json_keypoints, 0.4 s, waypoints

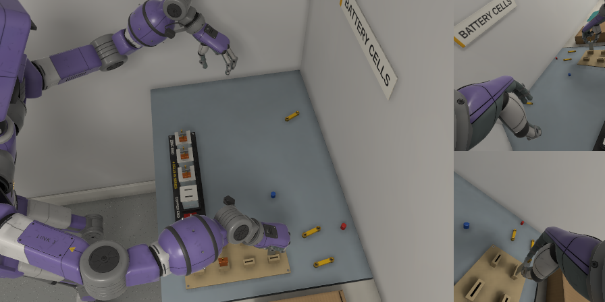R 718 -244 109, 0 0 -100, 100 0 0, 10, tips 15 30 124, 15 66 125, 7 44 67, -10 40 59. L 645 271 291, 0 0 -100, -91 42 0, 59, tips 15 -10 124, 24 -84 125, 7 -84 125, -10 -40 66. Base. Camera 573 -674 1179, 5 58 -82, 99 -14 -4
{"right": {"points": [717.8, -244.2, 228.5, 703.3, -244.1, 108.5, 733.3, -244.0, 108.6], "thumb": [15.0, 29.6, 124.2], "index": [15.2, 65.6, 125.5], "middle": [6.7, 43.5, 67.1], "ring": [-9.9, 40.4, 58.6]}, "left": {"points": [644.4, 270.6, 411.3, 608.9, 287.2, 291.2, 680.2, 254.2, 291.3], "thumb": [14.8, -10.0, 124.3], "index": [23.8, -83.6, 125.4], "middle": [6.5, -83.5, 125.4], "ring": [-9.8, -40.4, 65.7]}, "base": [0.0, 0.0, 0.000]}

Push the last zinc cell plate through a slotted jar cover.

{"right": {"points": [661.2, -183.4, 247.0, 651.6, -182.2, 127.0, 671.6, -182.3, 127.0], "thumb": [15.9, 41.1, 121.3], "index": [16.4, 54.6, 122.6], "middle": [6.7, 44.6, 63.3], "ring": [-9.9, 42.2, 56.2]}, "left": {"points": [644.0, 270.5, 411.3, 608.7, 287.1, 291.2, 680.1, 254.1, 291.4], "thumb": [14.8, -9.7, 124.3], "index": [23.8, -82.9, 125.5], "middle": [6.5, -83.0, 125.4], "ring": [-9.8, -40.4, 65.8]}}
